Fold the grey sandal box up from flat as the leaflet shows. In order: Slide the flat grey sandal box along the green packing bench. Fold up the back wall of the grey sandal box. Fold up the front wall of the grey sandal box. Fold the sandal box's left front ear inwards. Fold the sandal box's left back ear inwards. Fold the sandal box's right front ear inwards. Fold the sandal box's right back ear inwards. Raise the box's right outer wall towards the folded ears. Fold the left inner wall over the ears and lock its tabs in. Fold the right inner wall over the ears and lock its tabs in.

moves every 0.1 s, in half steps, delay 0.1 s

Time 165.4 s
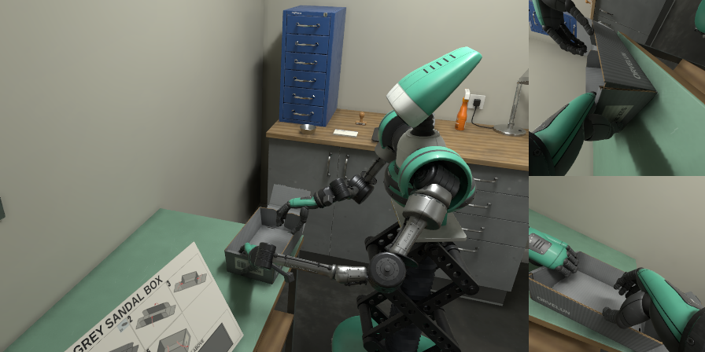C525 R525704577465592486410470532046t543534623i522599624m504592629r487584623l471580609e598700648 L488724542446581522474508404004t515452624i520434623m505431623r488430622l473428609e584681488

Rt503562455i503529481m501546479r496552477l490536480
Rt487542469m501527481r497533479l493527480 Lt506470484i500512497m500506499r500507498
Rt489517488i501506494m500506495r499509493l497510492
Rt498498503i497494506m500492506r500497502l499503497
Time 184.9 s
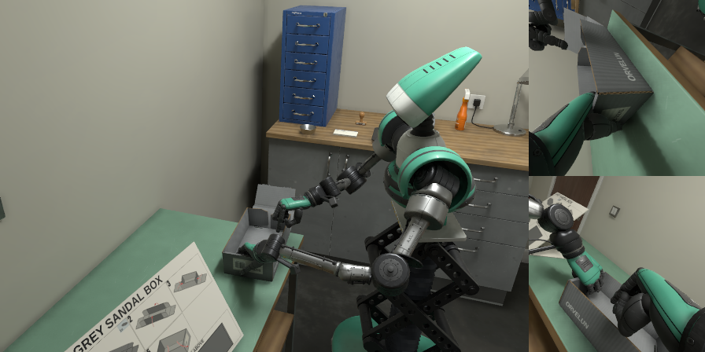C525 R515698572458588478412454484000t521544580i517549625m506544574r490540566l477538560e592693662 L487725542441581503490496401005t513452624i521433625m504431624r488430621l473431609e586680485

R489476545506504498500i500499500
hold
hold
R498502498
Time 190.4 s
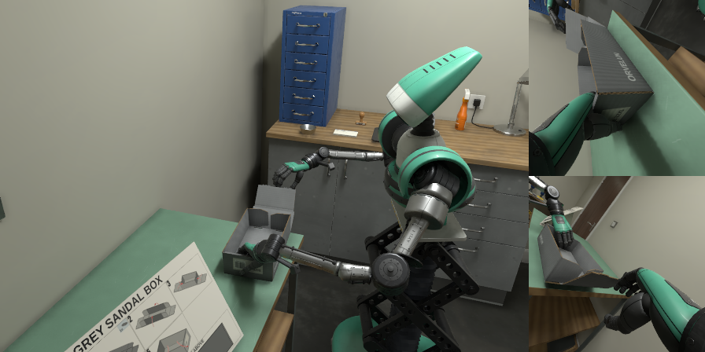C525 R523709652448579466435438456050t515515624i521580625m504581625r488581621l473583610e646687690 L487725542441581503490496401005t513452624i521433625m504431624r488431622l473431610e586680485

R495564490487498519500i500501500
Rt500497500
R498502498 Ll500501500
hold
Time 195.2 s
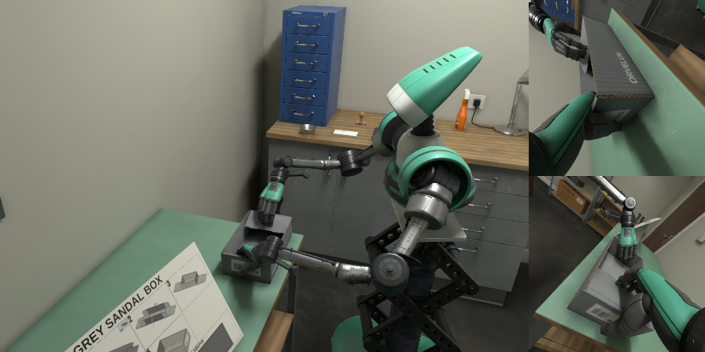C525 R512715606493598483468482407079t515500624i521594626m504595625r488593622l473595607e593685677 L486725540441581503490496401004t512453624i521435624m504432624r487431621l473431609e586680485

R498516502i500501499
R498506502502500498500
Ri500499500m500499500
Rm500498500
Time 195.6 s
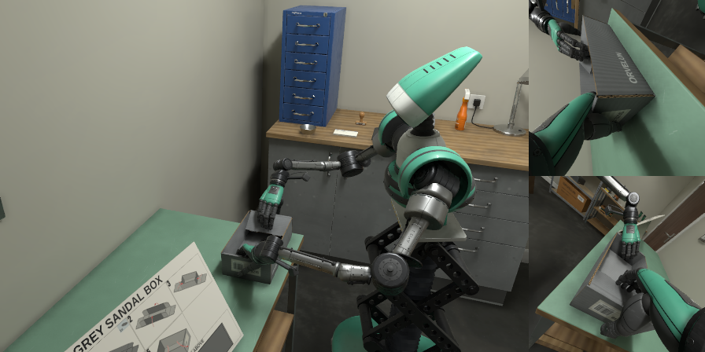C525 R512717607494599485468483407079t515500624i521595625m504594625r488594622l473595607e593685677 L486725540441581503490496401004t512453624i521435624m504432624r487431621l473431609e586680485

R498504500t500502500i500497501m500499500r500498500l500499501
R500512506t500506501i500495501m500498501r500494500l500495502
R503522512t500508501i500494501
R503524514m500498500r500496500l500497501
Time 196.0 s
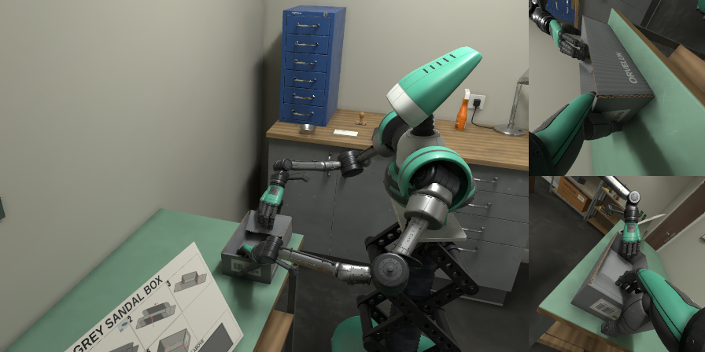C525 R512719608494599484468483407072t515505625i521592626m504593626r488589622l473591609e594686677 L486725540441581503490496401004t512453624i521435624m504432624r487431621l473431609e586680485

R501520514r500499500
R501514512i500496500r500499500
R501510510t500502500i500496500m500499500l500499500
R501508510m500498500
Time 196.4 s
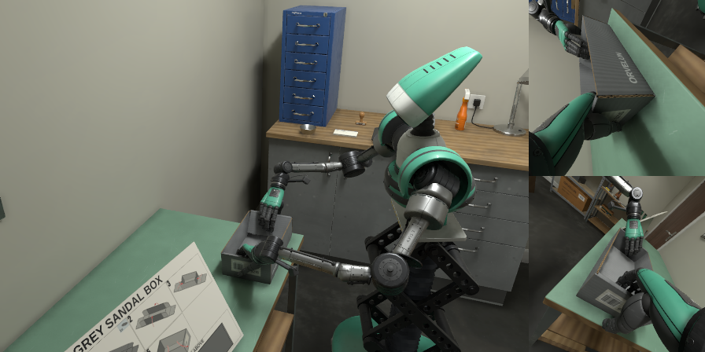C525 R513722610494599485468483407067t515508625i521590626m504592625r488589621l473589609e595686678 L486725540441581503490496401004t512453624i521435624m504432624r487431621l473431609e586680485

R501506508i500496500l500499500
R501506508t500501499l500499500
R501504508t500501499i500496500m500498500
Rt500503499i500495500m500497500l500498500
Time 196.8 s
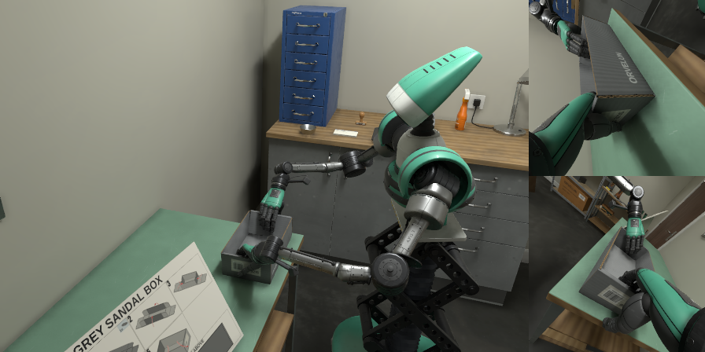C525 R513723612494599485468484407064t515510625i521589626m504590625r488589621l473587609e596686679 L486725540441581503490496401004t512453624i521435624m504432624r487431621l473431609e586680485

Rt500505500i500493500m500495500l500497500
Rt500507500i500491500m500495500l500496500
Rt500508500i500491500m500494500r500498500l500496500
Rt500508499i500490499m500494499l500496500
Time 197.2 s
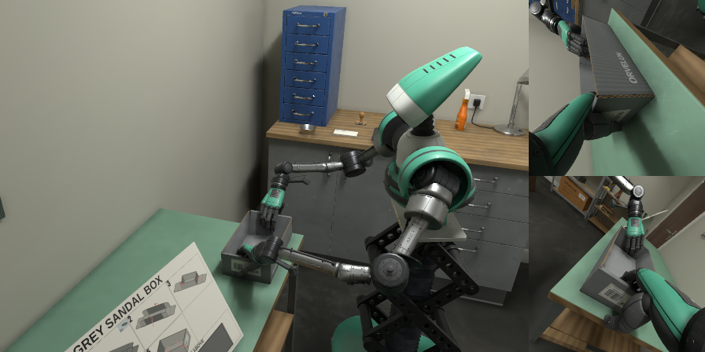C525 R513723612494599485468484407052t515517625i521584626m504586625r488588622l473583609e596686679 L486725540441581503490496401004t512453624i521435624m504432624r487431621l473431609e586680485

Rt501509498i500489499m500493499r500498500l500496500
Rt500495500i500497500m500495500r500493500l500501500
Rl500502500
hold
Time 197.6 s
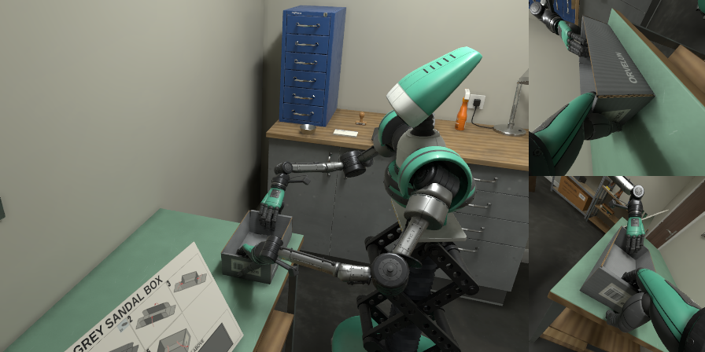C525 R513723612494599485468484407047t515518624i521580626m504581625r488582622l473582609e596686679 L486725541441581503490496401004t512453624i521435624m504432624r487431621l473431609e586680485

hold
R498500500t499500500m500499500 Lr501505499l499502499
R496502500506500502500t500505500r500495500l500496500
R494504500512502503500
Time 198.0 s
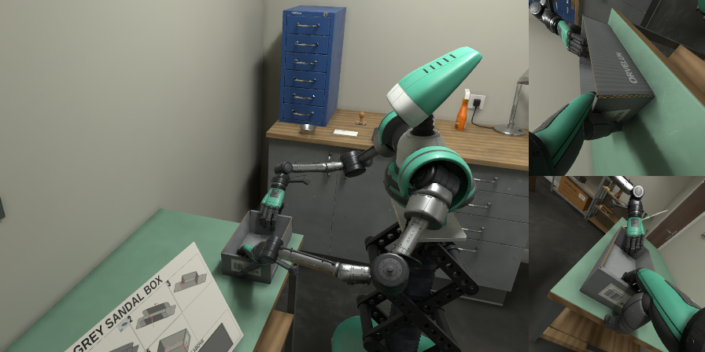C525 R513723612494599486468485406049t515516624i521580626m504581626r488580622l473581609e596686679 L486725541441581503490496401004t512453624i521435624m504432624r488431621l472431609e586680485

R494506500516502503500i500499500r500501500l500496500
R494506500516502503500t500504500i500500499r500502500l500496500
R492506501516500503500i500501500l500496500
R492508501516500503500t500503500i499500500m500500499l500501500
